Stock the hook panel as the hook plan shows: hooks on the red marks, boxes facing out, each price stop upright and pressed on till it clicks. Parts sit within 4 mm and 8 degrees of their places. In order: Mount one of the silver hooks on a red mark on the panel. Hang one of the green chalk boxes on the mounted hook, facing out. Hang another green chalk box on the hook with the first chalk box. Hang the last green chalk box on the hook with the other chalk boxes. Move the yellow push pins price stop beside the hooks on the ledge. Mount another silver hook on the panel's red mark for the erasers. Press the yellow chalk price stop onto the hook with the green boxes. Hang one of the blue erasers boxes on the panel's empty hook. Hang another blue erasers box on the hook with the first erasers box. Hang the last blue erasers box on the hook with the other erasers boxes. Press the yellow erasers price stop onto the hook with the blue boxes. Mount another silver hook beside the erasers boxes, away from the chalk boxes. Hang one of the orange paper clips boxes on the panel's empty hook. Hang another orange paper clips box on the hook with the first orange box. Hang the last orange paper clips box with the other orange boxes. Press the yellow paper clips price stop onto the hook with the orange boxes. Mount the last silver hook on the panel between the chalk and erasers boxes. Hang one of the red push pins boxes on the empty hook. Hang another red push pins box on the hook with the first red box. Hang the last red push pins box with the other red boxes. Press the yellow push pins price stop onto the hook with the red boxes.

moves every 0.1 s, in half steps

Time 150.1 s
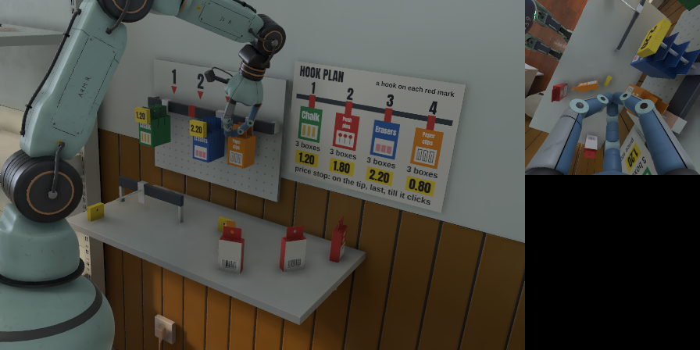C519 R486581562473595518554500584000t500493648i507504648m493504648e435504500

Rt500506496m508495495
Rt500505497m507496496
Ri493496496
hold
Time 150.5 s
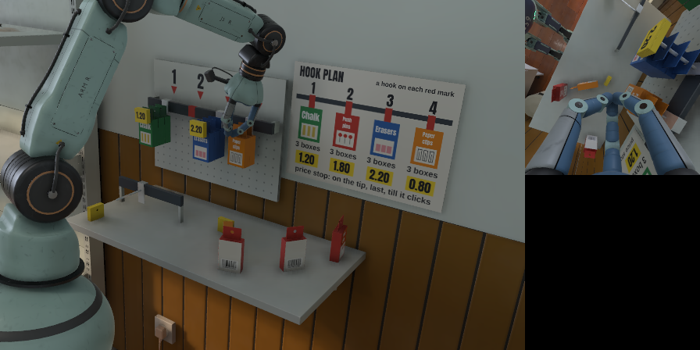C519 R486581562473595518554500584000t500493647i506504648m493503647e435504500

R503496494498508502500t500502499i496498497m504498498
R509492487495522503500t500491500i507504499m494504499
R516494479491544504500t500484499i517510499m484510499
R522502470487566506500t500481499i519511499m481511499
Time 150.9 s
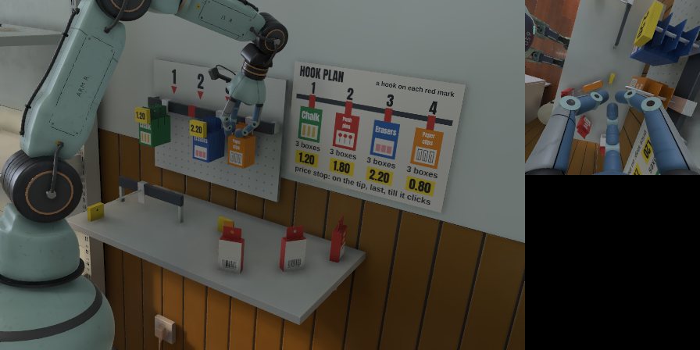C519 R489580559475595520572505569019t500482647i515509647m485509646e435503499

R519520467482582507500t500485500
R512540470480590508500
R503556474480592508500
R498566477480592508500
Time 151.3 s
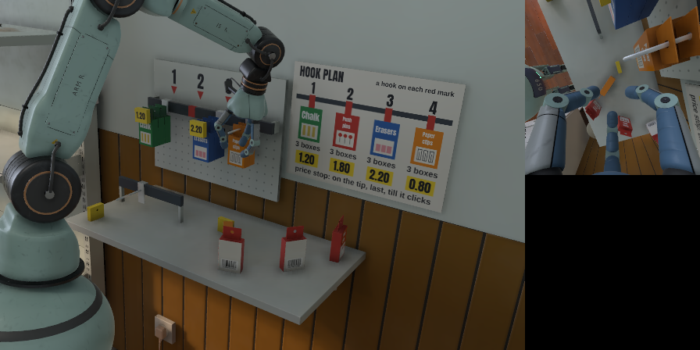C519 R491590552482596521598517508043t500470647i526515646m474515646e433502496

R496572481482592507500
R495576483484592507500
R493578482486592507500
R493582484486590507500
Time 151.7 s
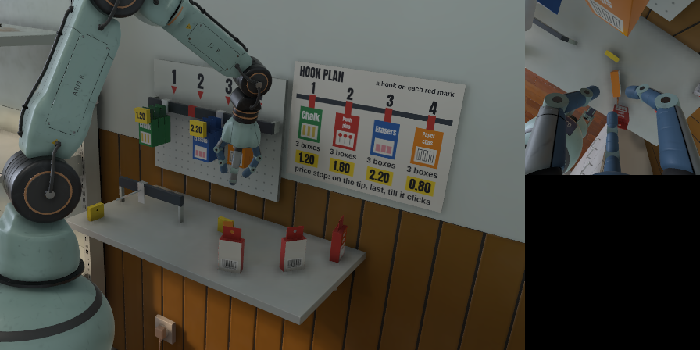C519 R490607548490598519579520442044t500470647i526515646m474515646e433502496

R492582488488588508500
R492584490491590506500
R492580490493582505500
R493572493495568503500
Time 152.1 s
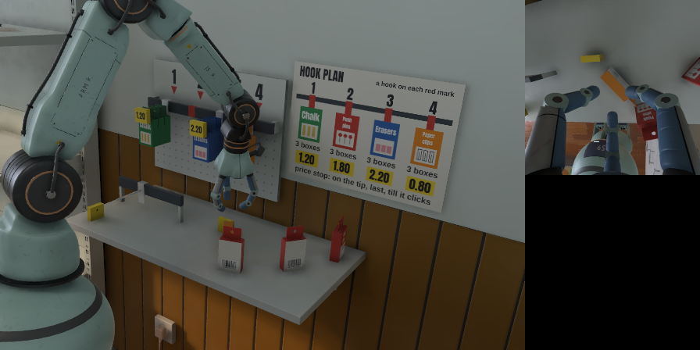C519 R489625546496598518529518406044t500470647i526515646m474515646e437504500

R495554495497550504500
R496536497498530502500
R498518500500514500500
hold
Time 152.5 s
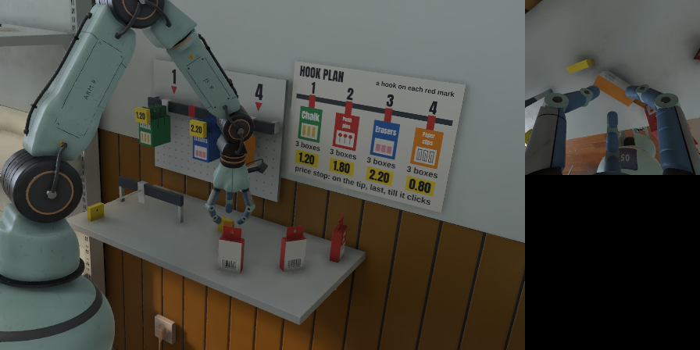C519 R488632546498598518509518402044t500470647i526515646m474515646e440507503

hold
Rt500497500
R500500500t500493500
Rt500493500
Rt500493500
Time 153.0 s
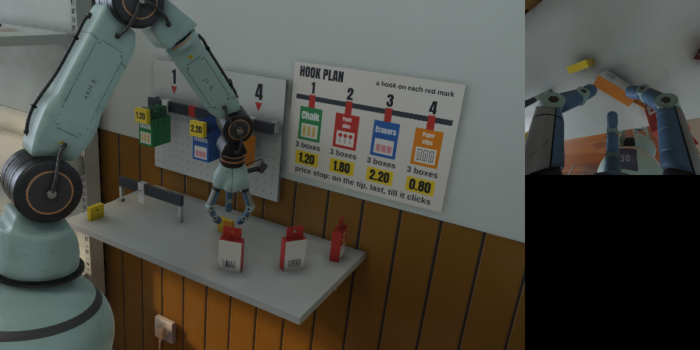C519 R488632546498598518509518402048t500464647i526515646m474515646e440507502

Rt500492500
Rt500492499
hold
Rt500498500
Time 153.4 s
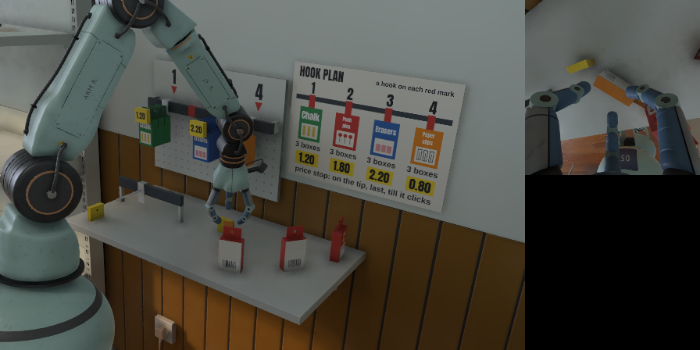C519 R488631546498598518509518402054t500455646i526515646m474515646e440507502

hold
hold
R499516504
R501534506
R500542508
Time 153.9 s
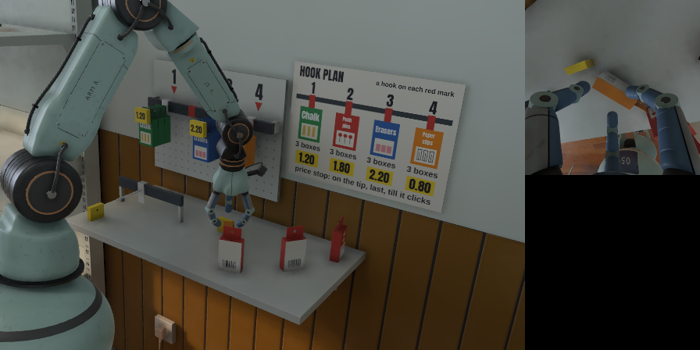C519 R488635547498598518509518402054t500455647i526515646m474515646e442508504

R500538508500498498500
R499534506
R499528504
R499524504
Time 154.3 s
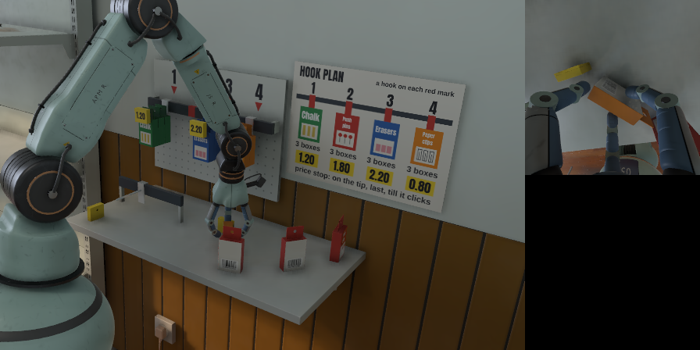C519 R488642548499598518510518402054t500455647i526515646m474515646e445512508

R499520504
R500512502
hold
hold
Ri493496501m507496501
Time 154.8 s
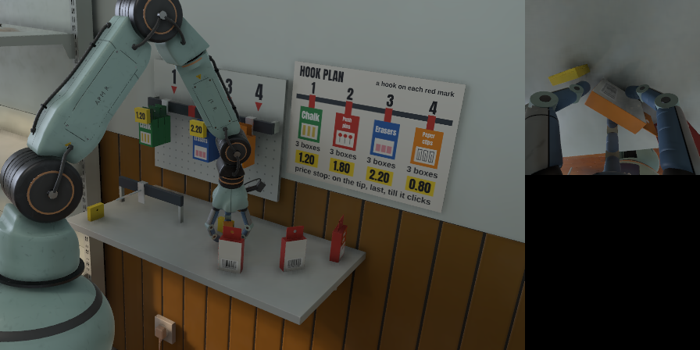C519 R488645548499598518510518402054t500455647i526515646m474515646e447513509

Ri494496502m506497502
Ri494496501m506497501
Ri494496501m506497501
Ri493496500m507496500
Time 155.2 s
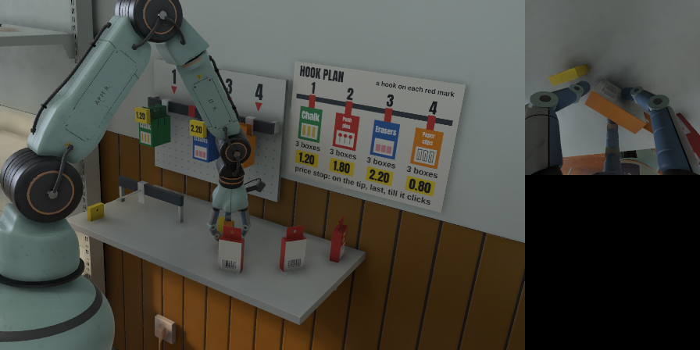C519 R488645548499598518510518402044t500455647i519511648m480512648e447513509

Ri492496500m507496500
Ri492496499m507496500
Ri490497498m509497499
Ri489497497m511498498
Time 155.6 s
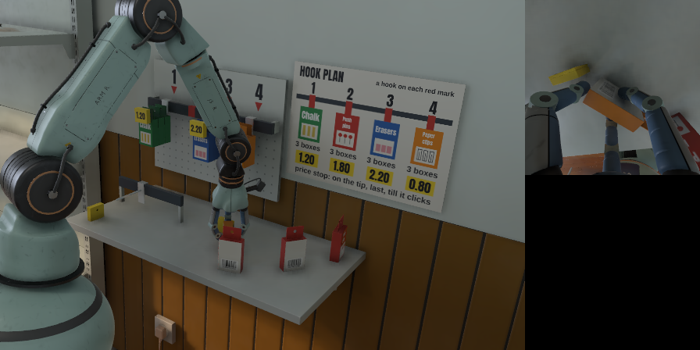C519 R488645548499598518510518402040t500455647i517507650m482508650e447513509

Ri489498497
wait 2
R500488500
R500472500
R496466497498494500500
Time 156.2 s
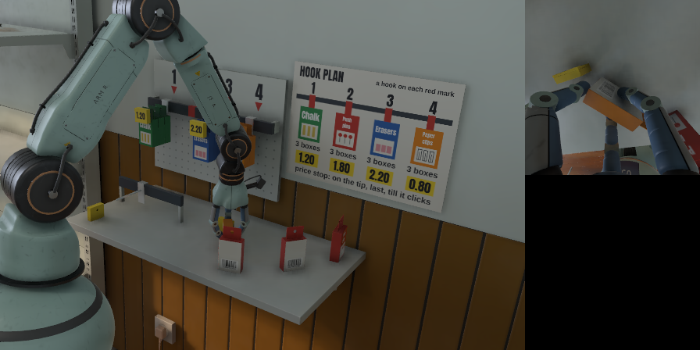C519 R488642548499598518510518402039t500455647i517507650m481508651e445511508

R491472494498480500500
R482484488498450498500
R473494482497422495500
R467498481497406495500
